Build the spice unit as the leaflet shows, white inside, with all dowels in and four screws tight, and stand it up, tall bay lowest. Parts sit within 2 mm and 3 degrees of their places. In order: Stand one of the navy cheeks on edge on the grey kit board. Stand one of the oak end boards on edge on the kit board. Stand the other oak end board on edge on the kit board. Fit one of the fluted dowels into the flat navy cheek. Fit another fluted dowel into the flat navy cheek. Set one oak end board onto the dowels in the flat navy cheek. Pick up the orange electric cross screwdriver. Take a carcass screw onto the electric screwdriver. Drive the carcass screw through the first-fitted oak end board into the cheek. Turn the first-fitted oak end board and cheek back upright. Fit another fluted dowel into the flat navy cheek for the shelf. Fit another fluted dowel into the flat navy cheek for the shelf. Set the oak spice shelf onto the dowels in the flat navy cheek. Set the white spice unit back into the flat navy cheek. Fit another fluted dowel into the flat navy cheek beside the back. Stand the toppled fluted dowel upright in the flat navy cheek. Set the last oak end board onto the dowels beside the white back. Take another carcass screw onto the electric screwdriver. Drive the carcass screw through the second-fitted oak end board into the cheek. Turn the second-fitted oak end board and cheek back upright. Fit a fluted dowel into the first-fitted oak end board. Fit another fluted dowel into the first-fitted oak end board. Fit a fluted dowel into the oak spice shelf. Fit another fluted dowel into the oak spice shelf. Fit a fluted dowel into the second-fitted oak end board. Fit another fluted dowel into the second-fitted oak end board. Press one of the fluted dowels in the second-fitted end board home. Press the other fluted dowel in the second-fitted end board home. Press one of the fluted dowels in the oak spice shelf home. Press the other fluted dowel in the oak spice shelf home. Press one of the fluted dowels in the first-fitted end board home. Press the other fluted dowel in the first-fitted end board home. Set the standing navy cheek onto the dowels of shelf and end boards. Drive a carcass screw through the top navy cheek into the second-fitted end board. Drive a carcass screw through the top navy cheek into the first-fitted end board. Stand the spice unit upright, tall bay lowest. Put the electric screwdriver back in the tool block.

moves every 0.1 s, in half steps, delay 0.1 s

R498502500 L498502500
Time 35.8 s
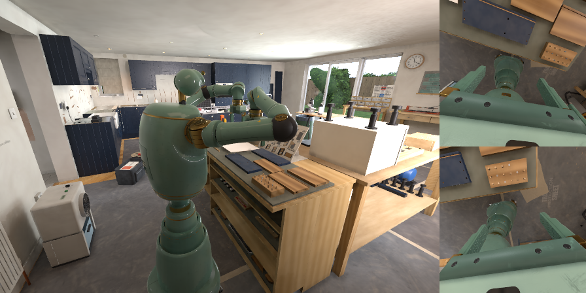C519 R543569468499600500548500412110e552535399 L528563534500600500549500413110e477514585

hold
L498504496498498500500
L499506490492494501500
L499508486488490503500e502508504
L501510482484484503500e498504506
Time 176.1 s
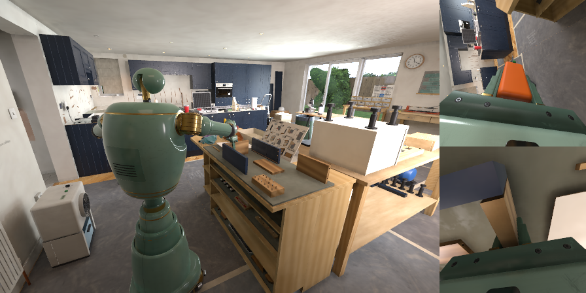C519 R530630606515599506459500591018e514569531 L358605653511545589474587459042e296577558

L636562442529552548500
L635554431529550544500e545540509
L636548419533550540500e546538507
L635538411535550537500
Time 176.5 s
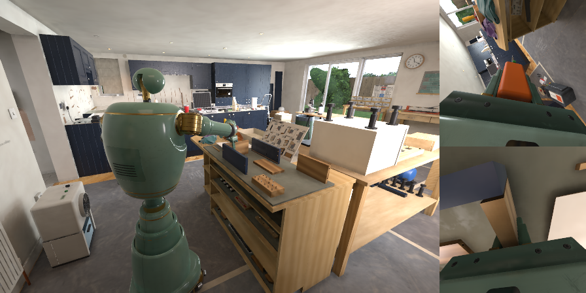C519 R530630606515599506459500591018e514569531 L388619641531534589433574494042e307588560

L629534401536550533500
L624526395536548529500
L616518386538548525500
L611512378541546521500e544522503
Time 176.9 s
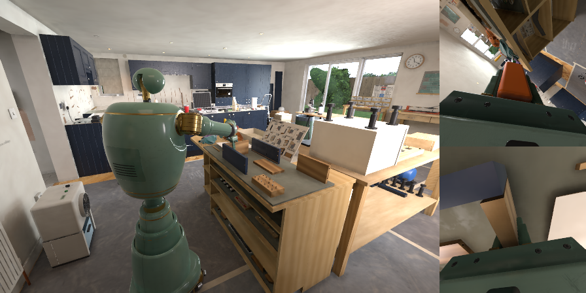C519 R530630606515599506459500591018e514569531 L416626620555522580423551539042e317596560

L606508369541546517500
L598500365541544513500
L588496366541540509500
L583494374540538507500
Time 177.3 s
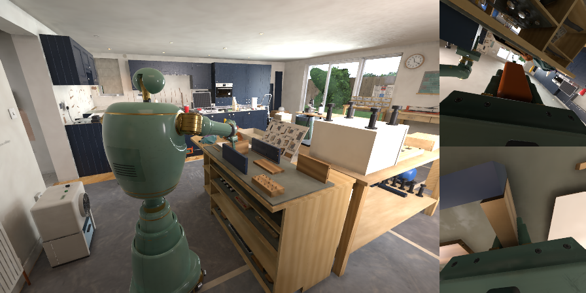C519 R530630606515599506459500591018e514569531 L436627596575511565435527571042e327601560

L573494407530530504500e553508510
L562496444520520501500
L546498479512510501500
L528498500
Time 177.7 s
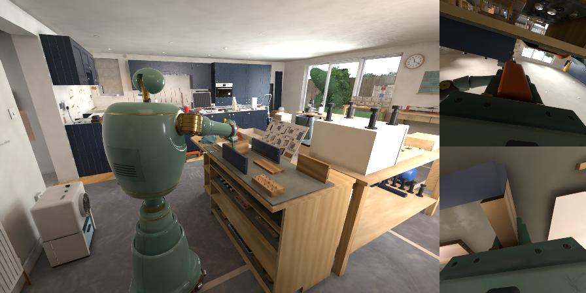C519 R530630606515599506459500591018e514569531 L455626572590499544456502590042e338604561

L512500505
hold
hold
hold
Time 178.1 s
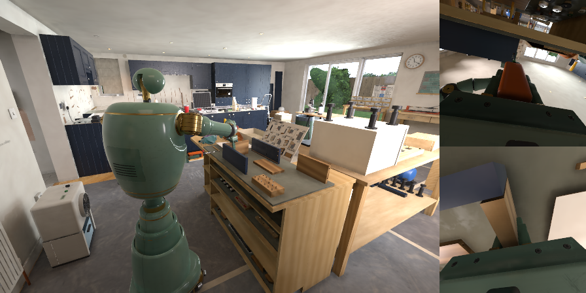C519 R530630606515599506459501591017e514569531 L459626572590499543457500590042e342604561

hold
hold
hold
hold
R500502498500502500500
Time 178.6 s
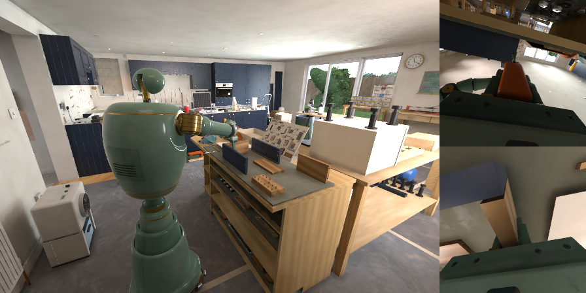C519 R530630606515599507459500591018e514569531 L459626572590499543457500590042e342604561

hold
hold
hold
hold
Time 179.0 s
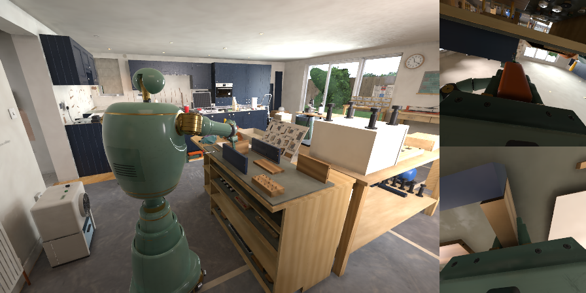C519 R530630606515599507459500591017e514569531 L459626572590499543457500590042e342604561

hold
L502502504500502500500
L503502512498504502500
L503502514
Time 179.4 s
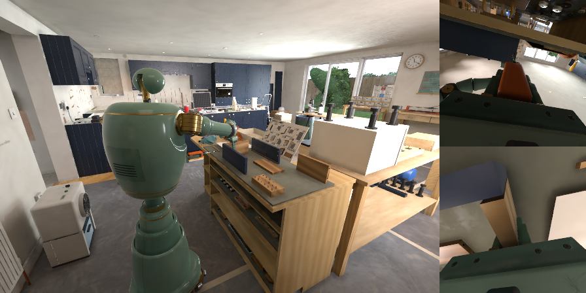C519 R530630606515599506460500591018e514569531 L459626573590499543457500590042e342604562

L501502514500502502500
L501502508
L500500502
hold
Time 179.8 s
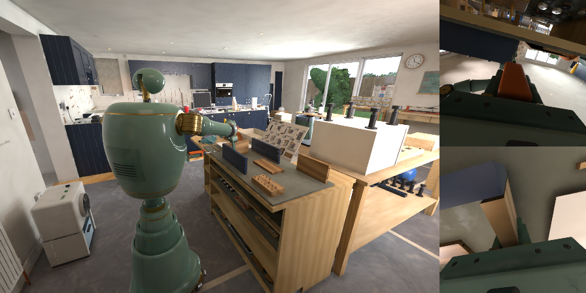C519 R530630606515599506460500591018e514569531 L460626576591501541459501591042e342602564

hold
hold
hold
hold
hold
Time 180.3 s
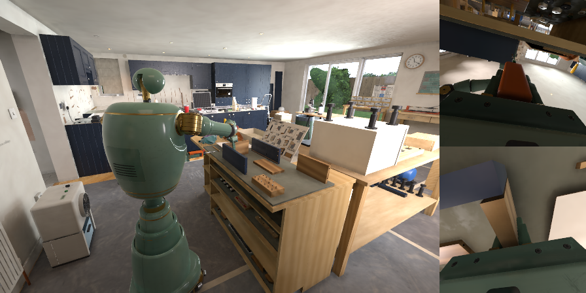C519 R530630606515599506460500591018e514569531 L460626576591501541459501591042e342602564

L504502500
L508500501
L512498503
L514498503
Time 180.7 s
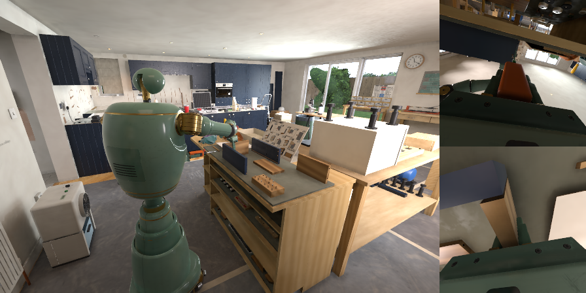C519 R530630606515599506460500592018e514569531 L460626576591501541459501591042e343602564

L512498503
L510500503
L508502503500502498500
L506502500
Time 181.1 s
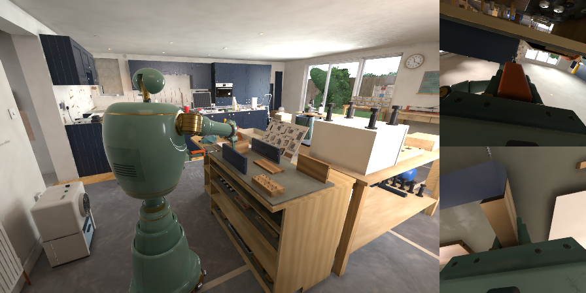C519 R530630606515599506460500592018e514569531 L464625577591501541459501591042e345602564

hold
hold
hold
L498502500
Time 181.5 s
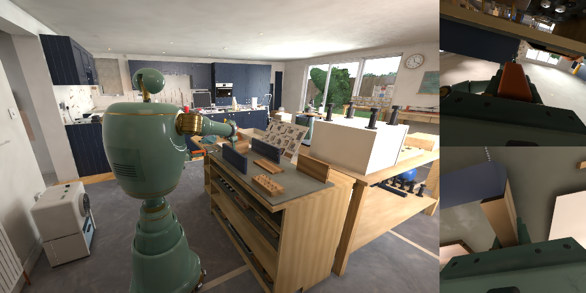C519 R530630606515599506459500591018e514569531 L464625577591501541459501591042e346602564

hold
hold
L500502500
hold
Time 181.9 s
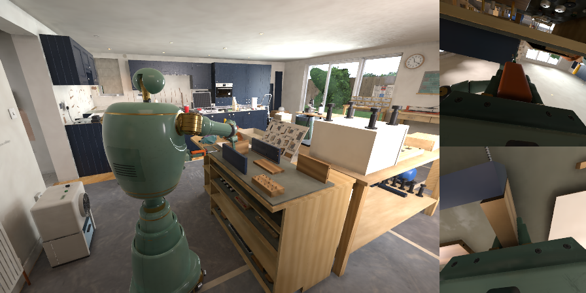C519 R530630606515599506460500591018e514569531 L464625577591501541459501591042e346602564

hold
hold
hold
hold
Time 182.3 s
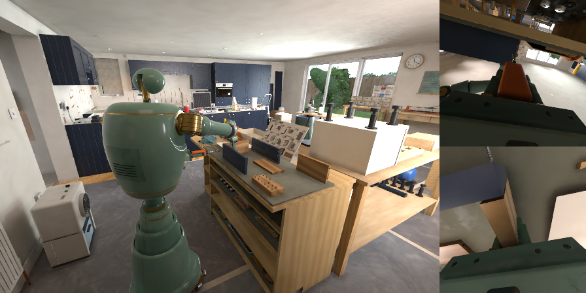C519 R530630606515599506459500591018e514569531 L464625578591501541459501591042e346602564

L502502500
L504502500
L506500502
L506500502
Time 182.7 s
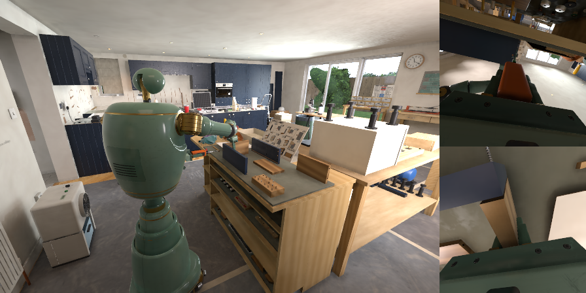C519 R530630606515599506459500591018e514569531 L465625578591500540460501591042e347602564

L506502502
L506502500
L506502500
L508502503
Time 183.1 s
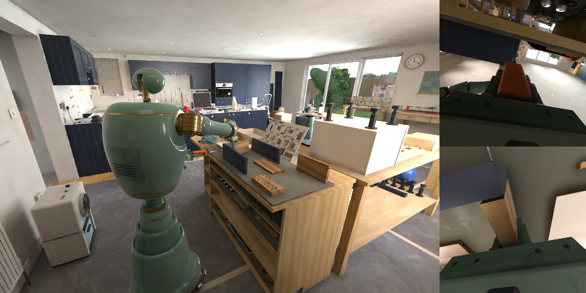C519 R530630606515599506459500591018e514569531 L466625579591500541459501591042e348602564

L510500503
L510500503
L508502503
L508502505
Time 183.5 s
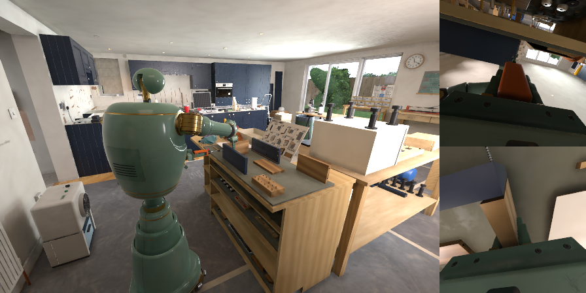C519 R530630606515599506459500591018e514569531 L469625579591501541459501591042e350602564

L510500505
L510500503
L510502503
L512500505
